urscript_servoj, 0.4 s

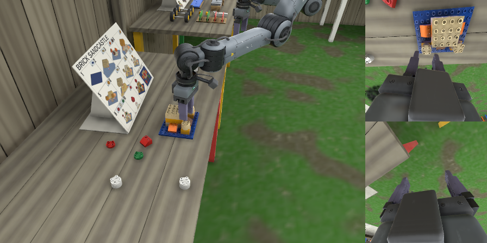R joints 9 -7 -40 97 3 -108 37, 389 34 139, 0 0 -100, 0 -100 0, 94. L joints 15 29 64 60 -25 -92 -36, 288 750 93, 0 0 -100, 12 -99 0, 36. Torso joints 487. Base. Camera -106 1410 660, 41 -67 -62, -85 -53 0
servoj([0.1655, -0.1157, -0.6916, 1.6918, 0.0547, -1.8932, 0.6476]) # right
rq_move(0) # right
servoj([0.2531, 0.5139, 1.1211, 1.0415, -0.4332, -1.6135, -0.6331]) # left
rq_move(156) # left
set_torso([0.487])
set_base([0.000, 0.000, 0.0000])

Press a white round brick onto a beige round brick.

servoj([0.1682, -0.1195, -0.6931, 1.6868, 0.0553, -1.8913, 0.6490]) # right
servoj([0.2555, 0.5204, 1.1189, 1.0339, -0.4317, -1.6111, -0.6339]) # left
set_base([0.018, 0.061, 0.0348])
